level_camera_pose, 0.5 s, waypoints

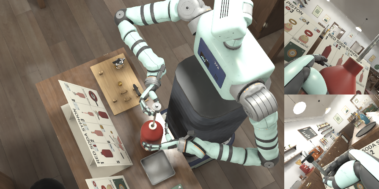R 73 1296 501, 45 -2 -89, -89 0 -45, 5, tips 12 30 104, 17 47 105, 4 47 105. L 79 1501 483, -66 9 75, 75 0 66, 81, tips 13 26 94, 18 -105 94, 3 -105 95. Base. Camera 1677, 2 91 40, 100 -2 0
R518824375545498411411500455005t500500500i500500500m500500500 L520875371434509575575500566081t500500500i500500500m500500500 B500500500

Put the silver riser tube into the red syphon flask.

R517840375545498411411501455001t500504499i500497499m500499499
